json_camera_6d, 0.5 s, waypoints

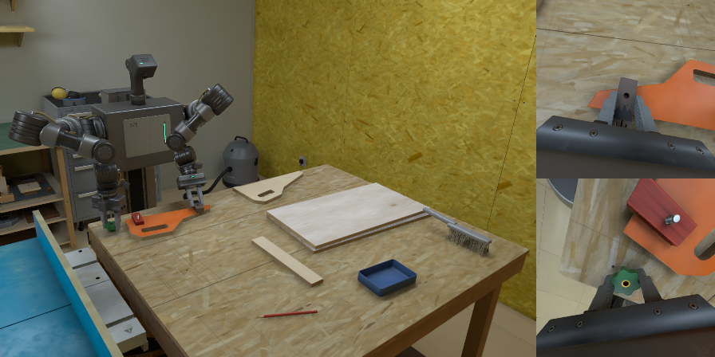R -573 173 1600, -3 93 37, 97 12 -21, 41. L -288 101 1764, 27 93 -24, -89 14 -44, 30. Base. Camera 808, 4 -93 -38
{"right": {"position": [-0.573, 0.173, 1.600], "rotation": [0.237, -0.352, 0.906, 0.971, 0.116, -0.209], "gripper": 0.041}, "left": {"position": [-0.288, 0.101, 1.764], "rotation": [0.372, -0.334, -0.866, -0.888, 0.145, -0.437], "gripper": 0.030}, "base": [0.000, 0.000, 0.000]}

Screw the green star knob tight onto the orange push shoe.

{"right": {"position": [-0.533, 0.102, 1.596], "rotation": [-0.199, -0.370, 0.908, 0.979, -0.042, 0.198], "gripper": 0.031}, "left": {"position": [-0.287, 0.106, 1.766], "rotation": [0.376, -0.326, -0.867, -0.887, 0.143, -0.439], "gripper": 0.000}, "base": [0.000, 0.000, -0.001]}
